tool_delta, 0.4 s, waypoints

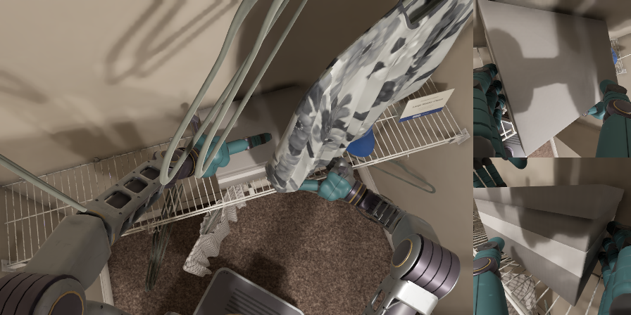R 197 1198 475, -81 1 58, 58 -1 81, 202, tips 0 -119 232, 37 122 233, 0 121 233, -37 121 233. L -17 1096 465, 48 72 49, 84 -55 -2, 202, tips 0 120 232, 37 -121 233, 0 -121 233, -37 -121 233. Camera 2308, 0 93 36, 100 1 0

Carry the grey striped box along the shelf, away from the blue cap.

R517492498503500500494t500500500i500491504m500491503r500492503 L501515489498500501496i500509504m500509504r500509504
